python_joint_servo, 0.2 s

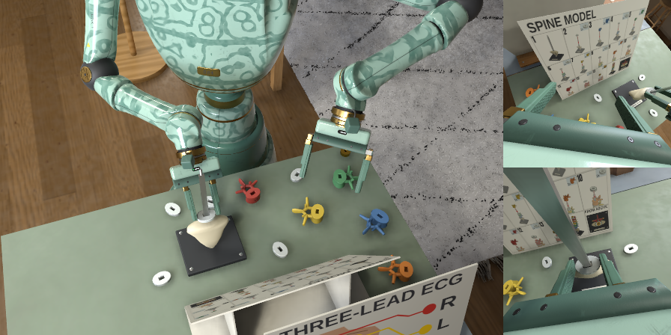R joints 36 8 -65 91 21 -71 -118, 489 67 142, 64 35 -69, 48 -88 0, 45. L joints 62 84 -79 132 -156 57 42, 439 338 274, 64 -10 -76, -15 -99 0, 110. Torso joints 396. Base. Camera 1144 300 1218, -59 -11 -80, -19 98 0
right.servo_j([0.621, 0.144, -1.134, 1.588, 0.373, -1.236, -2.062])
right.gripper.move(0.045)
left.servo_j([1.084, 1.471, -1.379, 2.297, -2.724, 0.993, 0.726])
left.gripper.move(0.110)
torso.move(0.396)
base.move(0.000, 0.000, 0.000)

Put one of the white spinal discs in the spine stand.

right.servo_j([0.613, 0.141, -1.154, 1.539, 0.333, -1.173, -2.059])
right.gripper.move(0.035)
left.servo_j([1.084, 1.471, -1.379, 2.296, -2.723, 0.992, 0.726])
